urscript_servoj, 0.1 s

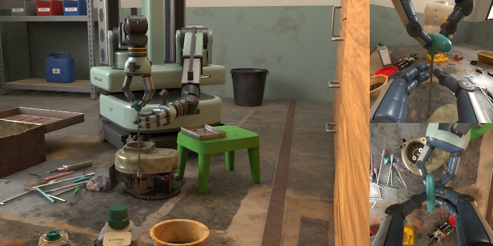R joints 18 96 197 0 -95 -59, 635 -359 343, 0 0 -100, 76 65 0, 10, tips 0 -15 144, 12 13 146, -12 12 146. L joints -31 69 201 106 -41 -26, 632 -353 277, 34 -93 -11, -94 -34 0, 7, tips 0 12 145, 12 -11 146, -12 -12 147. Torso joints 18. Camera 1989 -900 585, -87 45 -21, 46 89 0
servoj([0.3121, 1.6694, 0.197, -0.0010, -1.6667, -1.0219]) # right
rq_move(234) # right
set_thumb([0.000, -0.015, 0.144]) # right
set_index([0.012, 0.013, 0.146]) # right
set_middle([-0.012, 0.012, 0.146]) # right
servoj([-0.5340, 1.2021, 0.201, 1.8469, -0.7152, -0.4460]) # left
rq_move(242) # left
set_thumb([0.000, 0.012, 0.145]) # left
set_index([0.012, -0.011, 0.146]) # left
set_middle([-0.012, -0.012, 0.147]) # left
set_torso([0.018])

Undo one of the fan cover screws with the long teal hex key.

servoj([0.3109, 1.6693, 0.197, 0.0010, -1.6671, -1.6670]) # right
rq_move(255) # right
set_thumb([0.000, 0.004, 0.135]) # right
set_index([0.012, -0.002, 0.140]) # right
set_middle([-0.012, -0.003, 0.140]) # right
rq_move(241) # left
set_thumb([0.000, 0.012, 0.146]) # left
set_middle([-0.012, -0.011, 0.147]) # left
